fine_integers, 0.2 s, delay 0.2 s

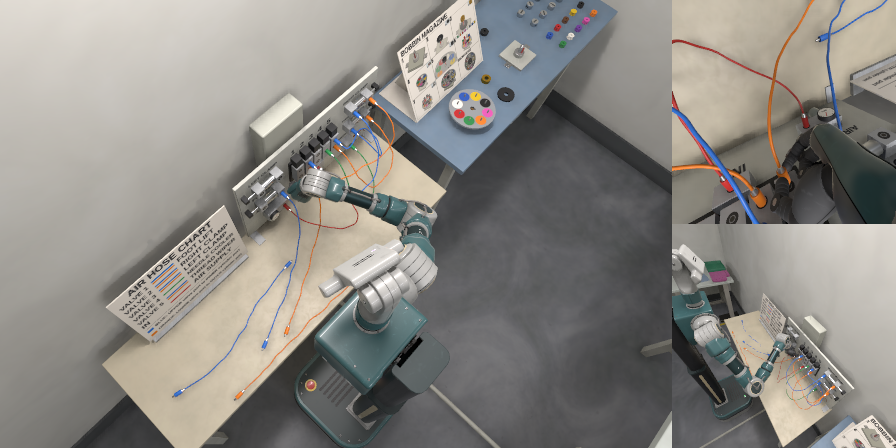R 535 -294 181, 59 -60 -53, -3 65 -76, 2, tips 18 34 107, 18 58 108, 7 45 63, -10 43 55, -22 42 51. Base. Camera -30 269 1702, 23 -31 -92, -73 -68 4
53508,-29430,18120,-3905,23180,-10613,213,1765,3416,10691,1830,5756,10819,651,4501,6268,-988,4297,5539,-2175,4182,5060,0,0,0

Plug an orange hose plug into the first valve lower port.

54431,-29365,18124,-3993,23142,-10554,36,1822,4157,10352,1925,5063,10420,653,4503,6261,-1038,4276,5583,-2136,4183,5069,16,-1,1
